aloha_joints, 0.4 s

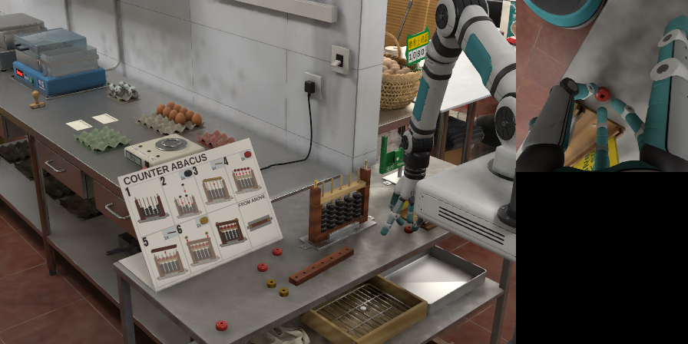R joints 25 60 103 1 17 -11, 501 -200 30, 0 0 -100, 97 -25 0, 33, tips 0 -24 147, 111 -36 131, 14 20 146, -14 20 146, -109 -35 133. Torso joints 866. Base. Camera -635 1212 987, 73 -55 -41, -61 -79 0
[0.429, 1.046, 1.792, 0.015, 0.305, -0.194, 0.21, 0.000, -0.024, 0.147, 0.111, -0.036, 0.131, 0.014, 0.020, 0.146, -0.014, 0.020, 0.146, -0.109, -0.035, 0.133, 0.866, 0.000, 0.000, 0.000]

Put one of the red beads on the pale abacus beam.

[0.429, 1.089, 1.767, 0.016, 0.286, -0.195, 0.14, 0.000, -0.017, 0.145, 0.113, -0.037, 0.129, 0.011, 0.015, 0.145, -0.011, 0.015, 0.145, -0.112, -0.037, 0.130, 0.866, 0.000, 0.000, 0.000]
